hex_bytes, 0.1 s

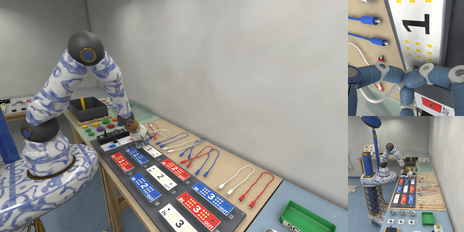R -155 489 827, 22 81 55, -96 27 -1, 5, tips 0 -11 133, 6 3 127, -11 8 133. Base. Camera 538, 1 37 93, 100 -1 0

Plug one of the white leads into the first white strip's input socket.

81A80A7F37FA8277F7FFF800800800801814814800800800800800800
